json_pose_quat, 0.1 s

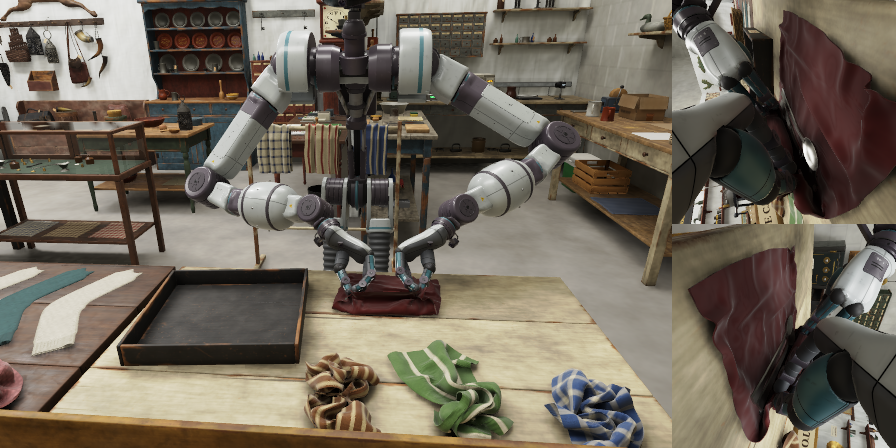R 581 34 839, 82 0 -57, 0 100 0, 0, tips 22 52 150, 29 70 154, 6 68 153. L 582 192 851, 83 1 -55, 0 100 1, 0, tips 21 -47 153, 29 -63 155, 6 -61 154. Base. Camera 1575 115 1402, -93 -11 -36, -11 99 -2
{"right": {"position": [0.581, 0.034, 0.839], "rotation": [0.466, -0.002, 0.885, -0.001], "gripper": 0.000, "thumb": [0.022, 0.052, 0.150], "index": [0.029, 0.070, 0.154], "middle": [0.006, 0.068, 0.153]}, "left": {"position": [0.582, 0.192, 0.851], "rotation": [0.472, 0.001, 0.882, 0.004], "gripper": 0.000, "thumb": [0.021, -0.047, 0.153], "index": [0.029, -0.063, 0.155], "middle": [0.006, -0.061, 0.154]}, "base": [0.000, 0.000, 0.000]}

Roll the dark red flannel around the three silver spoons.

{"right": {"position": [0.580, 0.033, 0.839], "thumb": [0.023, 0.061, 0.146], "index": [0.029, 0.060, 0.150], "middle": [0.006, 0.067, 0.152]}, "left": {"position": [0.582, 0.193, 0.851], "thumb": [0.023, -0.061, 0.148], "index": [0.029, -0.053, 0.151], "middle": [0.006, -0.060, 0.152]}}
